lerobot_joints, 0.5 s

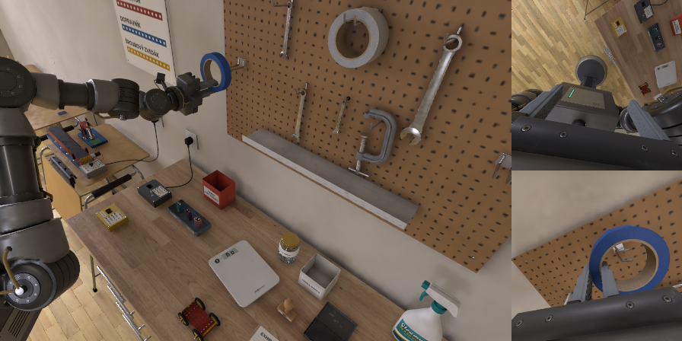R joints 144 -15 132 107 -4 -27 137, 613 -571 569, 71 -70 -5, -9 -16 98, 15. L joints 164 -4 -119 57 30 115 -93, 316 -24 699, 0 0 -100, 0 -100 0, 110. Torso joints 828. Camera -277 -652 960, 77 -6 -63, -4 -100 3
{"right_j1.pos": 144.4, "right_j2.pos": -14.9, "right_j3.pos": 131.6, "right_j4.pos": 107.0, "right_j5.pos": -4.1, "right_j6.pos": -27.5, "right_j7.pos": 137.4, "right_grip.pos": 14, "left_j1.pos": 163.9, "left_j2.pos": -3.5, "left_j3.pos": -119.4, "left_j4.pos": 56.7, "left_j5.pos": 29.9, "left_j6.pos": 115.3, "left_j7.pos": -92.6, "left_grip.pos": 100, "t1.pos": 828.1}

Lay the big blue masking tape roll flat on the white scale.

{"right_j1.pos": 147.6, "right_j2.pos": -15.2, "right_j3.pos": 131.8, "right_j4.pos": 113.7, "right_j5.pos": 0.3, "right_j6.pos": -27.6, "right_j7.pos": 133.6, "right_grip.pos": 0, "left_j1.pos": 164.0, "left_j2.pos": -3.4, "left_j3.pos": -119.3, "left_j4.pos": 56.8, "left_j5.pos": 29.9, "left_j6.pos": 115.2, "left_j7.pos": -92.5, "left_grip.pos": 100, "t1.pos": 828.1}
